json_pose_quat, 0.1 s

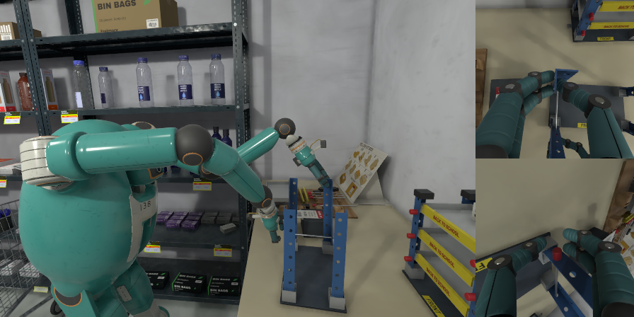R 563 107 70, 26 55 -80, 8 81 58, 22, tips 0 -20 145, 12 19 147, -12 19 147. L 725 106 256, 59 -8 -81, -14 -99 0, 0, tips 0 7 145, 12 -7 146, -12 -8 146. Base. Camera 507 -781 539, -9 97 -21, 100 8 -3
{"right": {"position": [0.563, 0.107, 0.070], "rotation": [0.113, 0.077, 0.944, 0.299], "gripper": 0.022, "thumb": [0.000, -0.020, 0.145], "index": [0.012, 0.019, 0.147], "middle": [-0.012, 0.019, 0.147]}, "left": {"position": [0.725, 0.106, 0.256], "rotation": [0.020, 0.948, -0.067, 0.311], "gripper": 0.000, "thumb": [0.000, 0.007, 0.145], "index": [0.012, -0.007, 0.146], "middle": [-0.012, -0.008, 0.146]}, "base": [0.000, 0.000, 0.000]}

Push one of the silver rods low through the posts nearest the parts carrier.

{"right": {"rotation": [0.112, 0.077, 0.944, 0.299]}, "left": {"position": [0.727, 0.106, 0.259], "rotation": [0.020, 0.948, -0.068, 0.309], "gripper": 0.003, "thumb": [0.000, 0.010, 0.144], "index": [0.012, -0.011, 0.145], "middle": [-0.012, -0.012, 0.145]}}
